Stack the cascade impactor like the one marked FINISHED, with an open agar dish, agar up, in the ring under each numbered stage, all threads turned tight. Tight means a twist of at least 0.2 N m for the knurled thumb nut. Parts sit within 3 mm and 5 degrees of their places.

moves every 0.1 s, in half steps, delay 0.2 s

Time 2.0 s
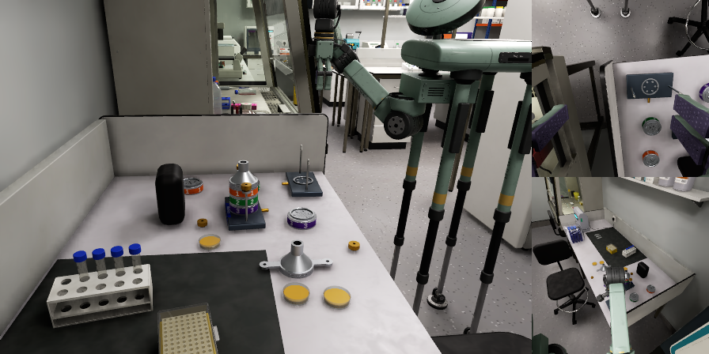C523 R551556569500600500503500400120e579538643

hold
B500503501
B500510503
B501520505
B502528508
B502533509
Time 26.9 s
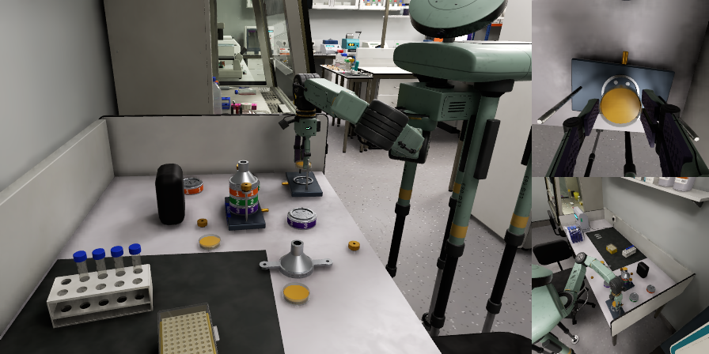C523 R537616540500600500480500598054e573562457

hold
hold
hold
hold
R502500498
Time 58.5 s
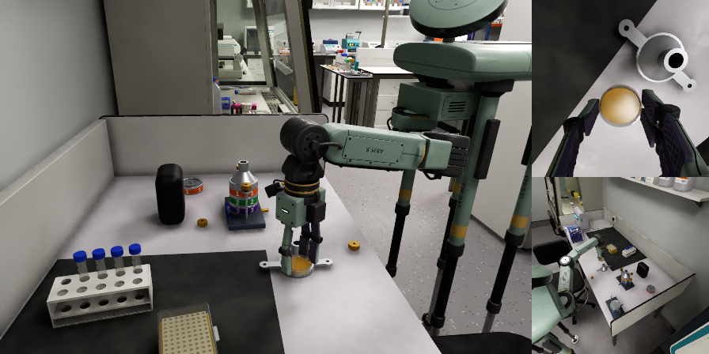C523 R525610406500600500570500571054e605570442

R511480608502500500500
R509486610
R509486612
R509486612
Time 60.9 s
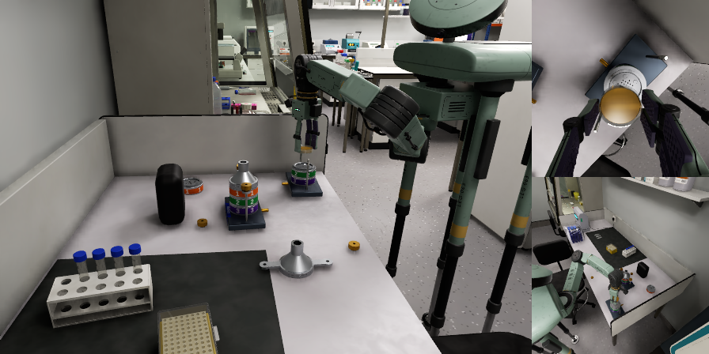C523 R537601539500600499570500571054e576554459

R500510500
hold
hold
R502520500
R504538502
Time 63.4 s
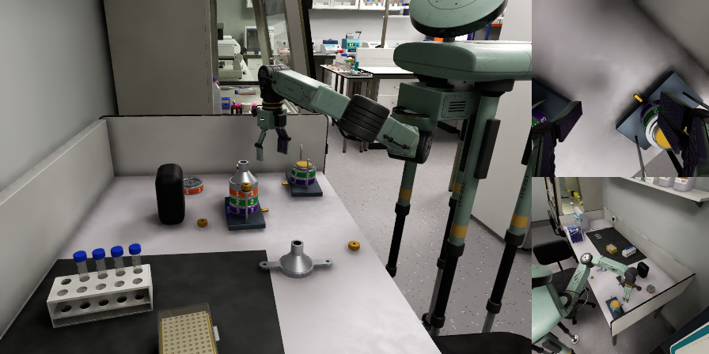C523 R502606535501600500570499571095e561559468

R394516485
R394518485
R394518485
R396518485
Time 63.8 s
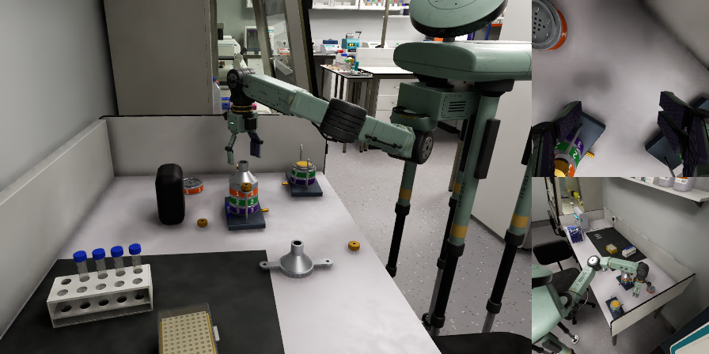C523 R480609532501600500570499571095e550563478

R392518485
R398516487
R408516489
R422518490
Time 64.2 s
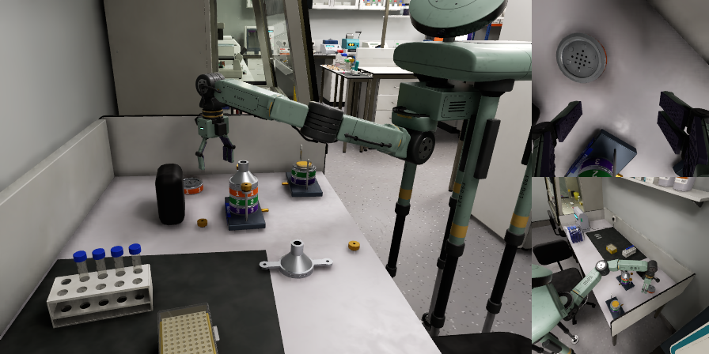C523 R460612529501600501570499571095e539568494

R444524494
R468530497
R484522496
hold
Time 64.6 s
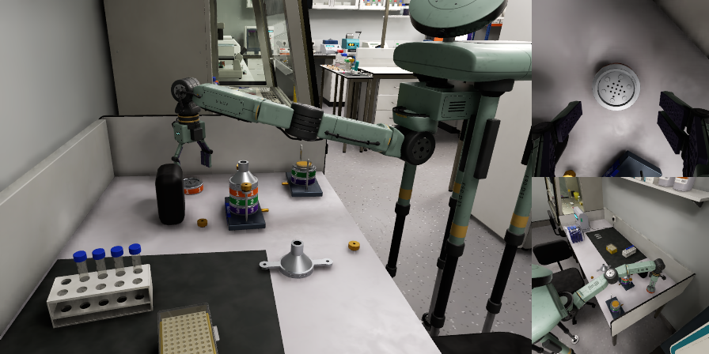C523 R446616527501600501570499571095e532572510

hold
hold
R498516502
R498534502
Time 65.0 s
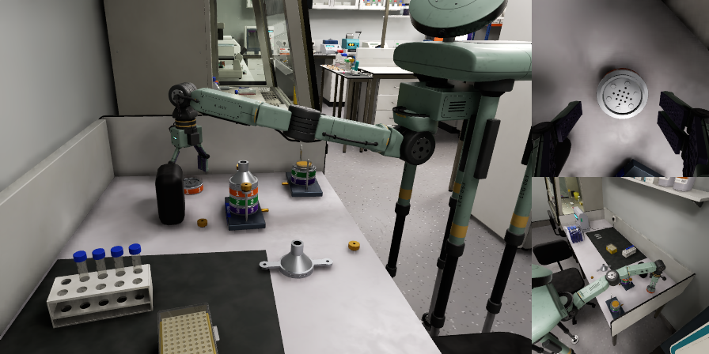C523 R445618527500600500570500571095e532573511

R498548502
R498548500
R500538502
R500526500
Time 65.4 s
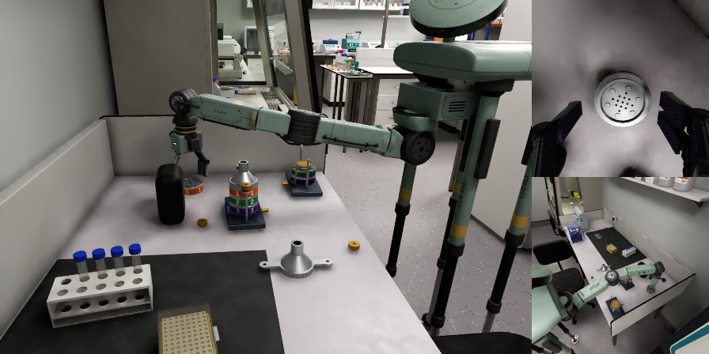C523 R444626527500600500570500571095e532577508

R500510500
hold
R500500500
R500500500500500500476
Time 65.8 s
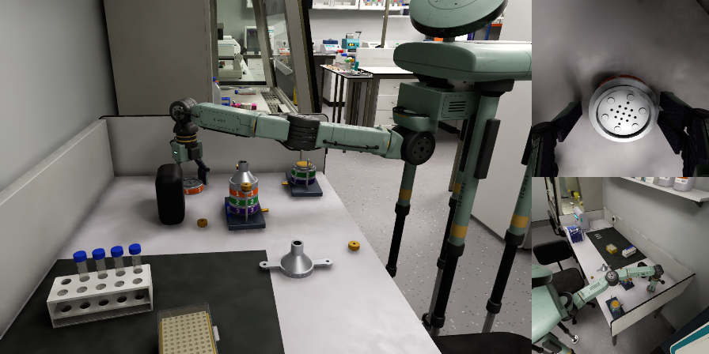C523 R444630527500600500570500571095e532578507

R500500500
hold
hold
hold
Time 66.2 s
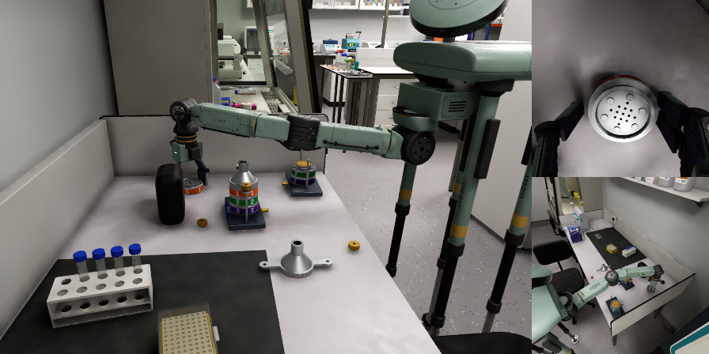C523 R444630527500600500570500571080e532578507

hold
R500496500
R504476500
R514454502
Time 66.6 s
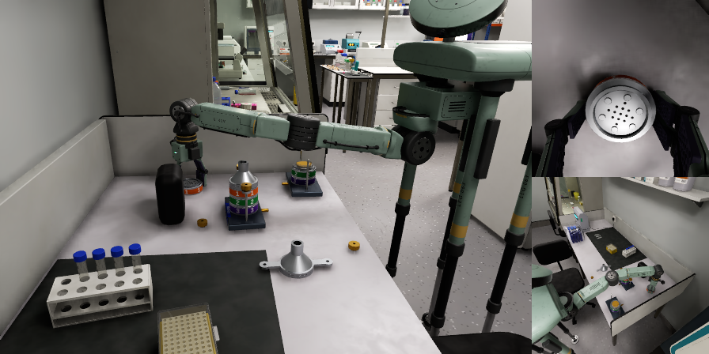C523 R444630527500600500570500571079e532578507

R542448507
R570456510
R590460510
R602458511
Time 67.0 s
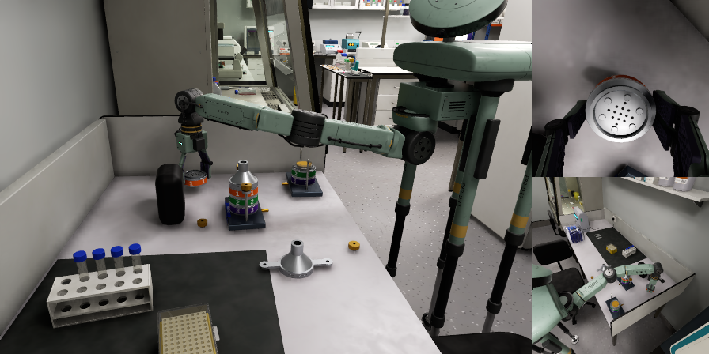C523 R452621528499600499570501571079e536572496

R604458513
R606458515
R602460515
R604460513
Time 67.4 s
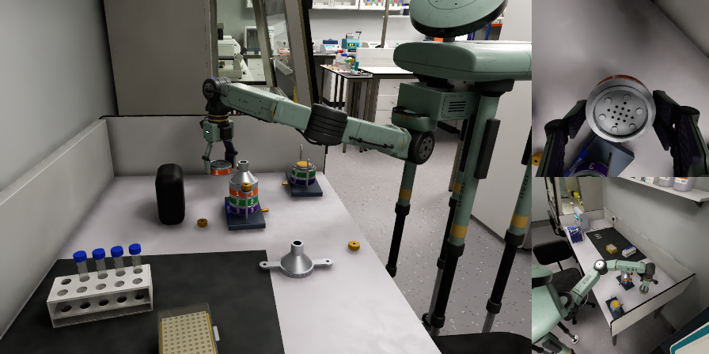C523 R474612531499600500570501571079e548565480

R604460513
R606462515
R606468515e545484465
R608474515
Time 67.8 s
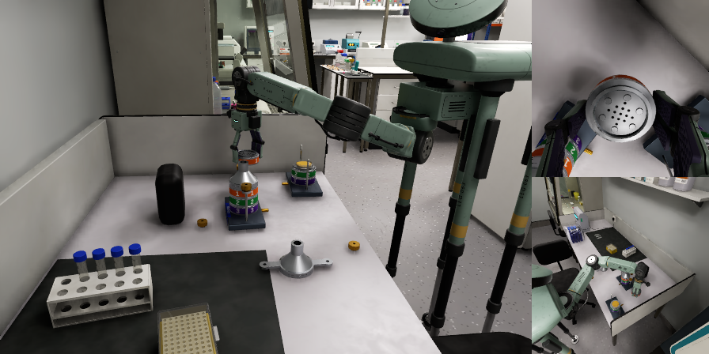C523 R499603534499600500570501571079e559559470

R608484515
R608490515
R608496515
R608498515
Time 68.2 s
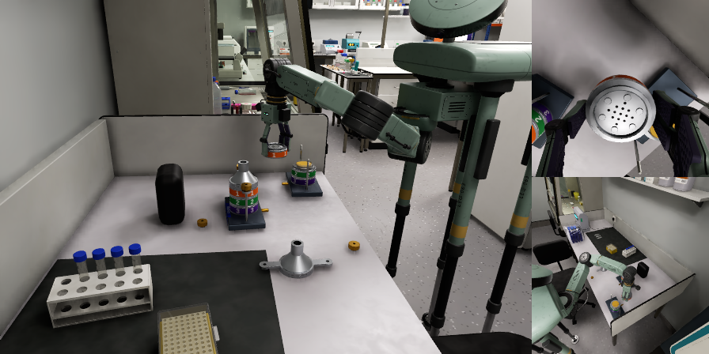C523 R519601537499600500570501571079e569556463

R582510512
R550522507
R522522503
hold
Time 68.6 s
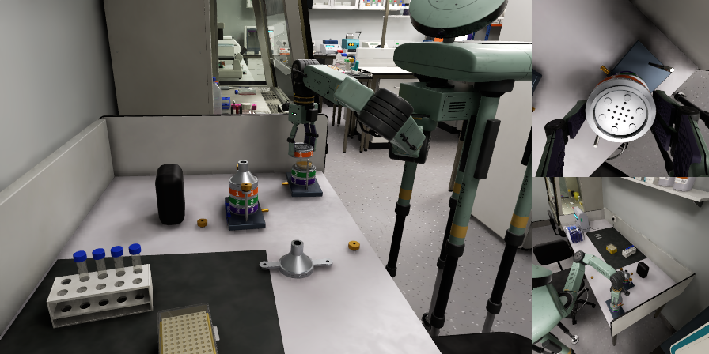C523 R537604539500600500570500571079e576555459

hold
hold
R500514502
R502530502
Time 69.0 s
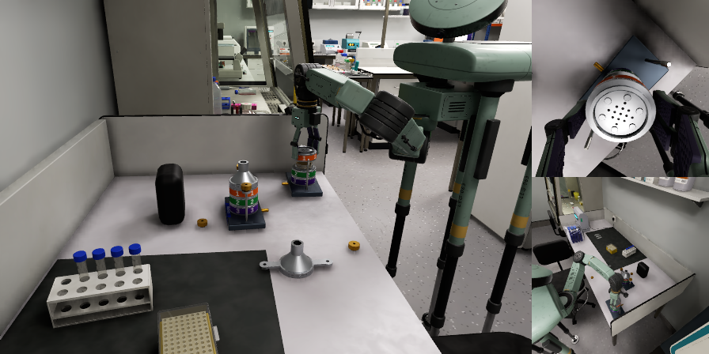C523 R537604539500600500570500571079e576556458

R502534502
R502528500
R500518500
R500514500
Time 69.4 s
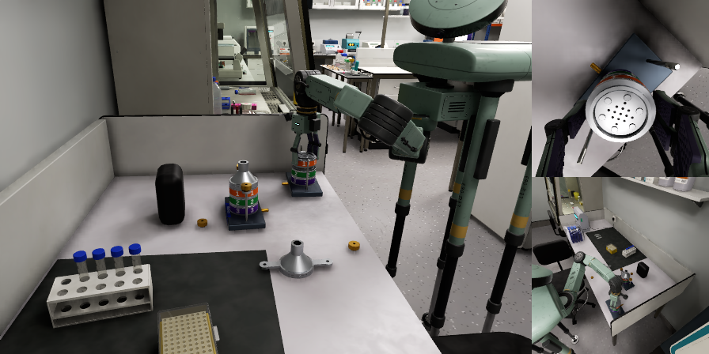C523 R538611540500600500570500571079e575558458

hold
hold
R500502500500500500510
hold
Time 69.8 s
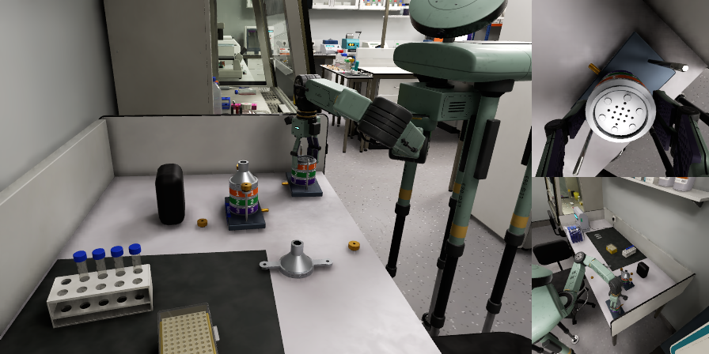C523 R538612540500600500570500571079e575558457

hold
hold
R500494500
R500474498
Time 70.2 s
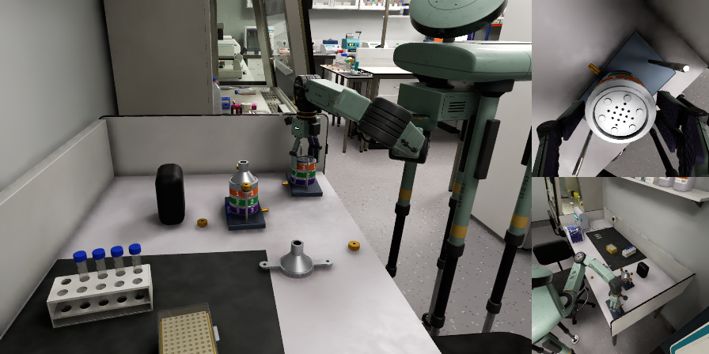C523 R538613540500600500570500571089e575559457

R500448494
R497426474
R495420450500500500460
R492444422500500500460
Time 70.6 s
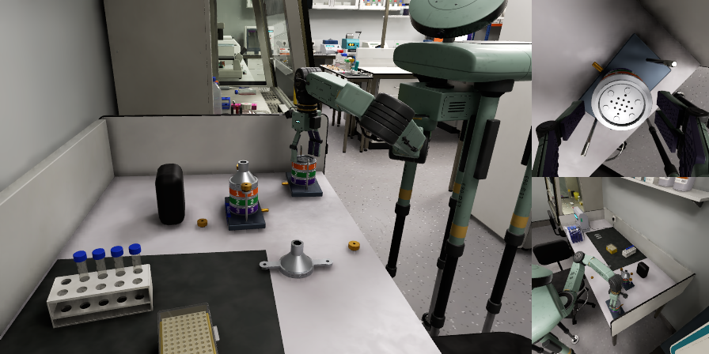C523 R537603537500600500570500571089e578556457

R489472400500500500460
R489490390500500498464
R489498386e567522466
R489504386e573508474
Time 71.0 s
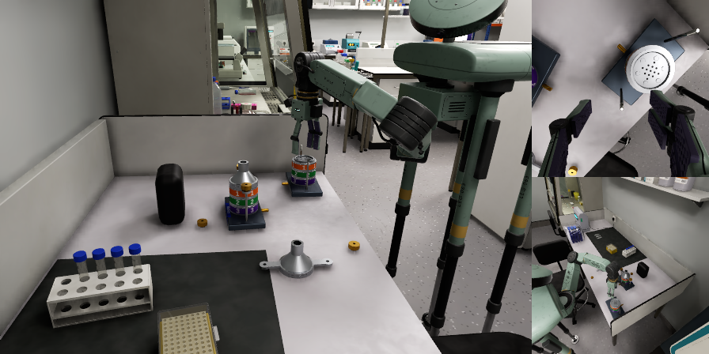C523 R536594518500600501570499571064e589560450

R489506388e576496482
R489510388e570494488
R487512386e556508488
R489514390e548506493
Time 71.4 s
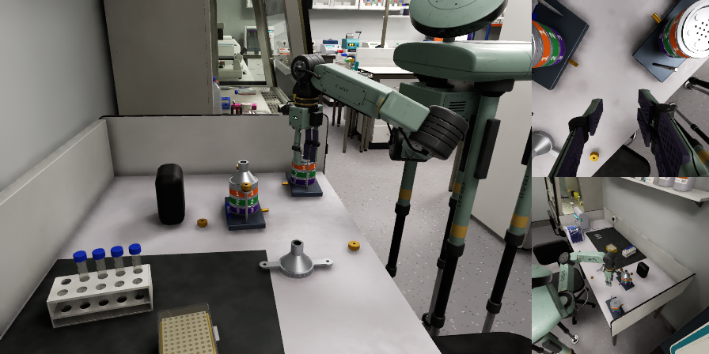C523 R533595494500600501570499571045e605561445

R489516388e546496497
R489514388e534502495
R487514388
R487518388
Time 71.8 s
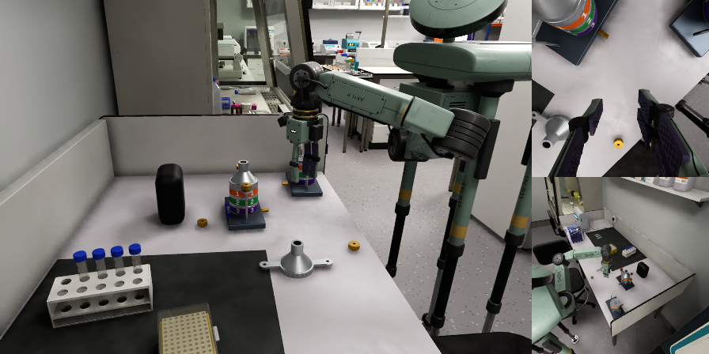C523 R531598470500600501570499571045e613562444

R489518388e512502500
R489516390e508488504
R487514390e498496502
R487516388
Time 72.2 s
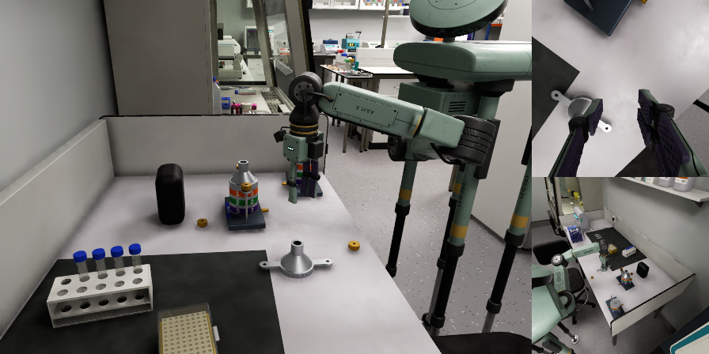C523 R528602444501600501570499571045e615563443

R487518396
R490524428
R493532460
R496524484
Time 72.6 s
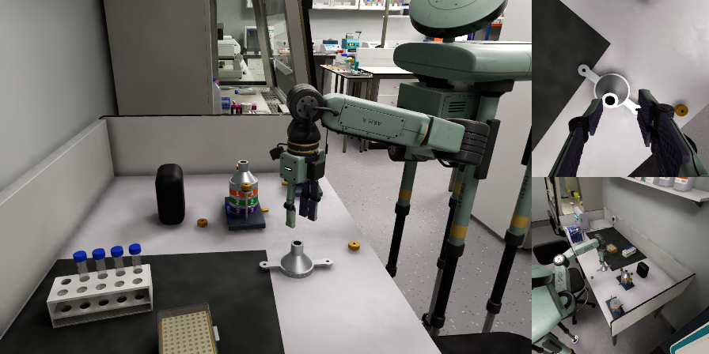C523 R526606426501600501570499571045e612566443

hold
hold
hold
R500500500
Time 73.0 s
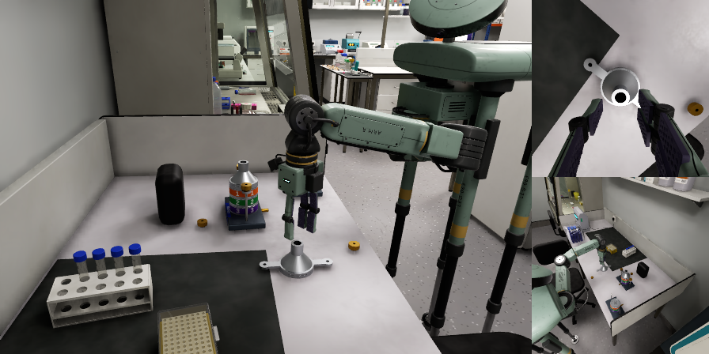C523 R526609424500600500570499571045e612568442

R500514500
R500540500
R500554500
R500548502
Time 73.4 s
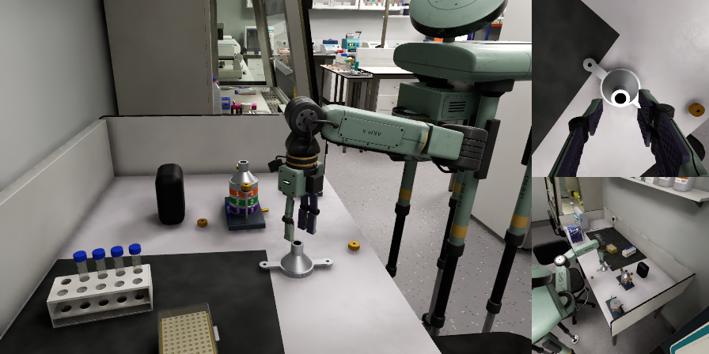C523 R526612424500600500570500571045e612569442

R500528502
R500512502
R500502500
hold
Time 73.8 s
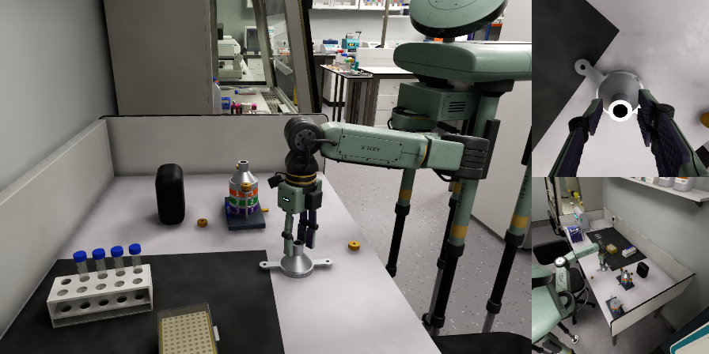C523 R526619424500600500570500571045e613573441

R498498500500500500473
hold
R500500500
hold
hold
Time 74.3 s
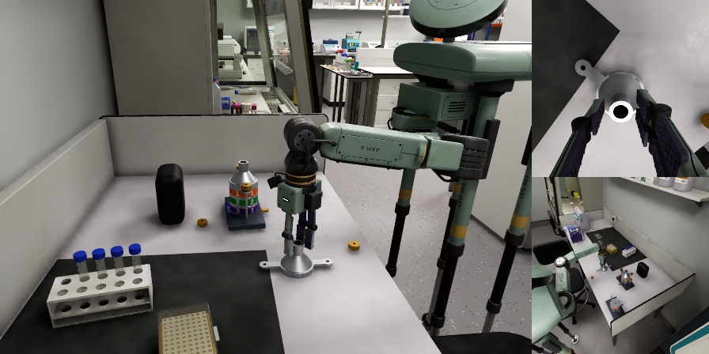C523 R526619424500600500570500571034e613573441

hold
hold
hold
R500488502500496500490
R500464508500490500500
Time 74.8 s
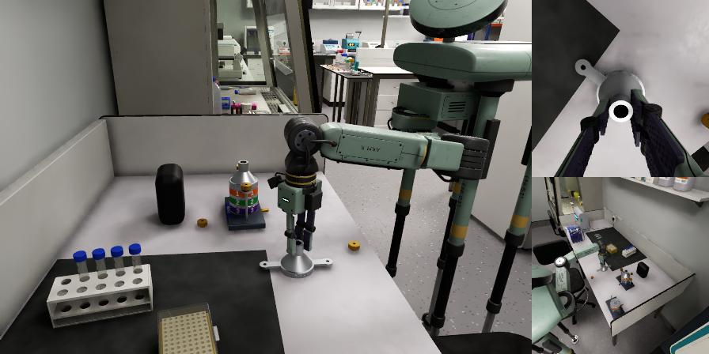C523 R526619424500600500570500571026e613573441

R503446530500482500500
R506446566500472500500
R509452592500464500500
R511456602500462500500
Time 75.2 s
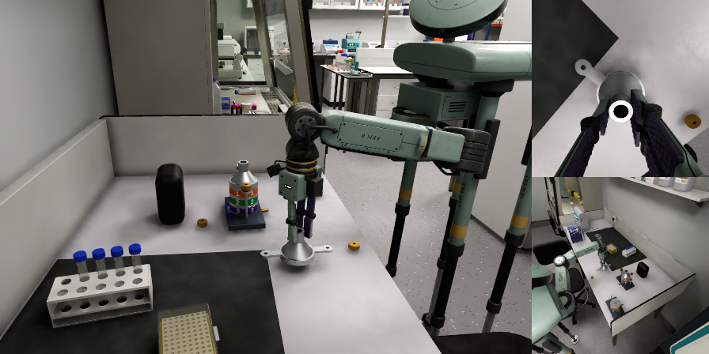C523 R526610431500600500560500580026e614567442

R513456604500462500500
R511456604502462500500
R509458602502462500500
R509458602502462500500
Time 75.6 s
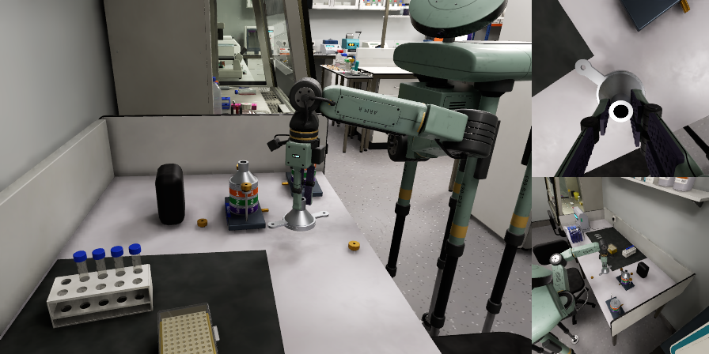C523 R529601453500600499536501593026e617559445

R511458602502462500500e486478510
R511456602502462500500e478484509
R509458600502462500500e470488507
R511458604500462498500e466480513
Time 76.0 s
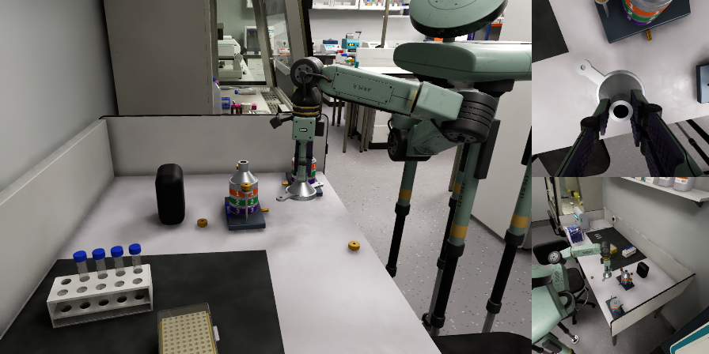C523 R531592475499600500508500600026e615552448

R511464604502462498500e460484513
R509468606502462500500e460478517
R509474608502462500500e448486515
R511484610500462500500e436496514
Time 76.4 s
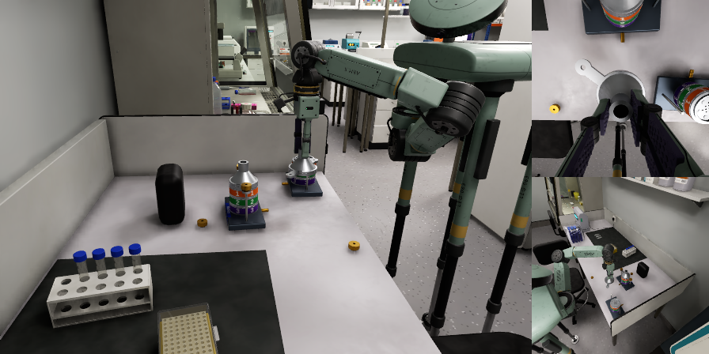C523 R533585497500600500480500598026e607548451

R511492608500462500500e430500518
R509496610502462500500e423504522
R509498608502462500500e423498530
R509500610502462500500e419498536
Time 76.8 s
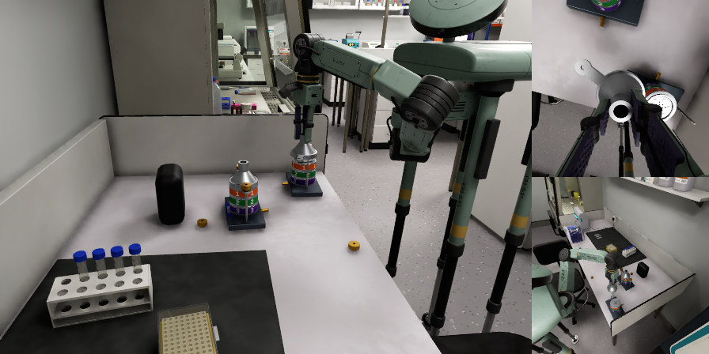C523 R535582520500600499454501589026e593547455

R508508588502468500500e427508530
R508520556502474500500e448514517
R503524526502482500500e478508507
hold
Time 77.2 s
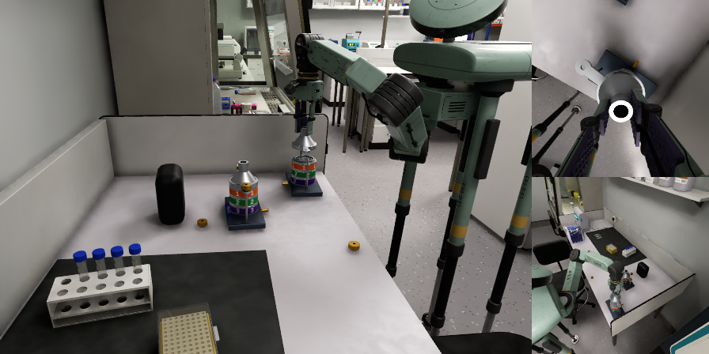C523 R537584538500600500434500575026e578547462

R500502502500498500500
hold
hold
R502512500
R504524500
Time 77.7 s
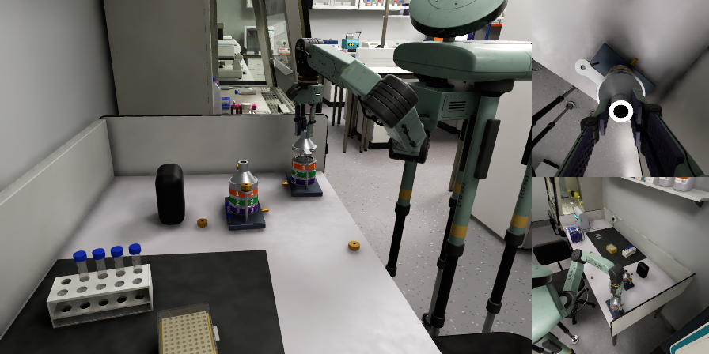C523 R537586540500600500431500573026e577548462

R504528500
R502524500
R500524500
R500524500
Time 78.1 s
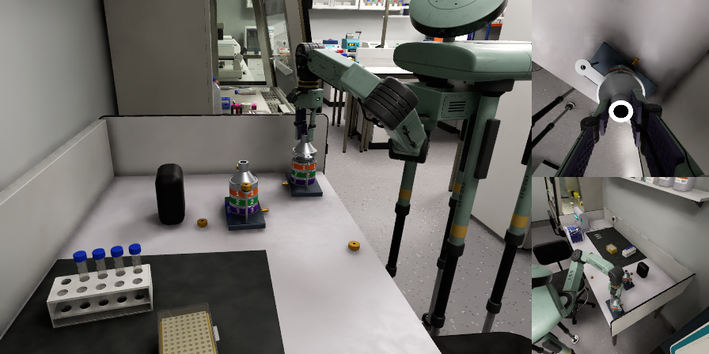C523 R538591540500600500432500573026e578549461

R500516500
hold
hold
R500500500500500500515
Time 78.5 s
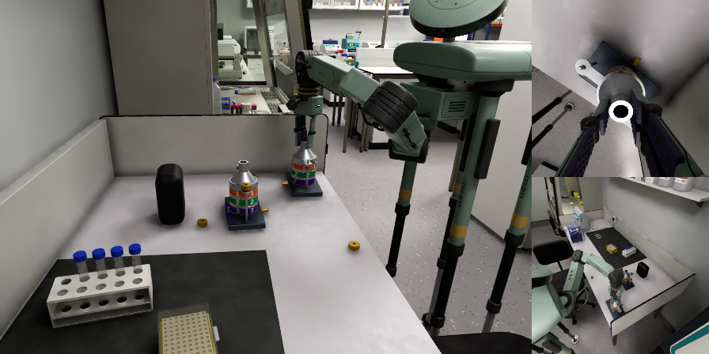C523 R538595540500600500432500573026e577550460

hold
hold
hold
hold
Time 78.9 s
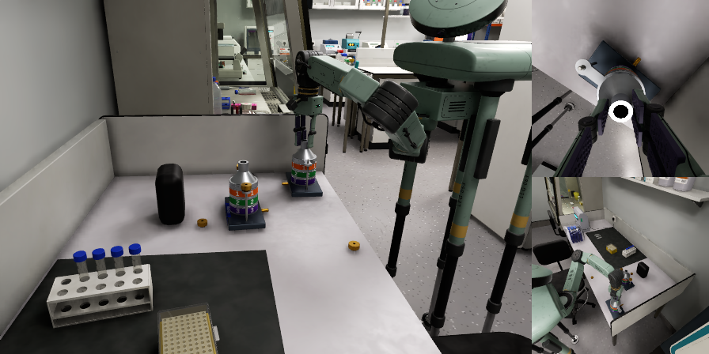C523 R538595540500600500432500573037e577550460

hold
R500486500500496500500
R500462500500492500500
R500434500500486500503e494490510
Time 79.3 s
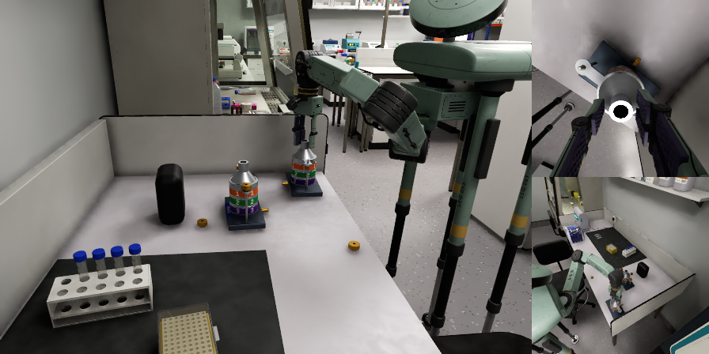C523 R538595540500600500431500573041e578550460

R498410498502476498503e488488516
R488400488502464498500e502472518
R473404473502456498500
R453426453502454498500
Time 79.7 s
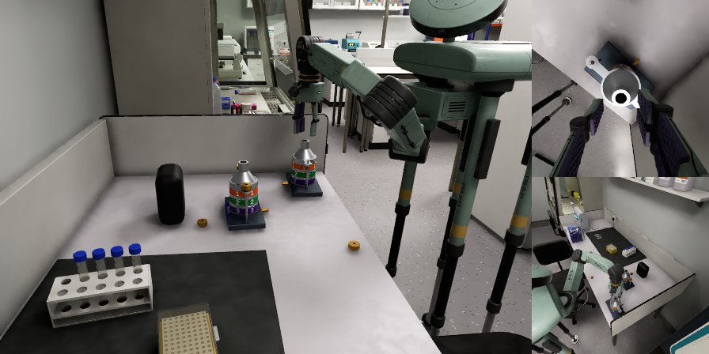C523 R537577539501600501419500559044e577546463

R434458436504458498500
R424484426504462498500
R420496422504464500500
R420500420502464500500e490510498
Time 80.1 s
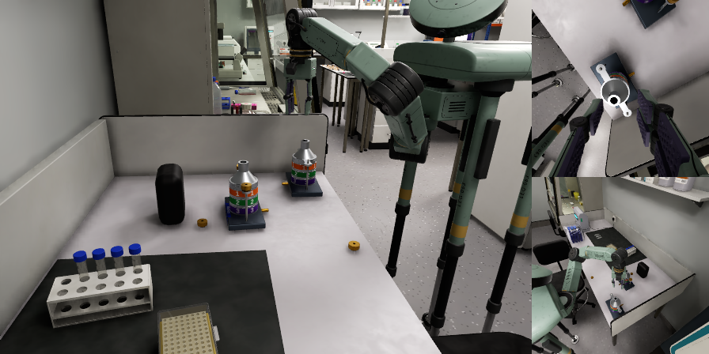C523 R527566528502600504406500535044e581541464

R420502420502464500500
R418504420504464500500
R418504420504464502500
R420508422504464502500
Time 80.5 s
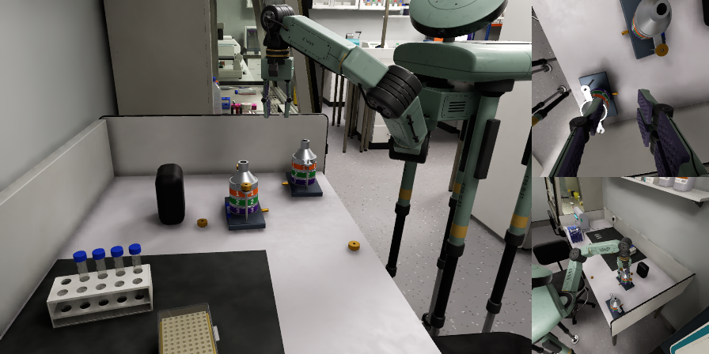C523 R510565512501600507400501509044e578543465

R420520422504462502500
R424538428504462502500
R430556432504462504500
R438570442502464504500
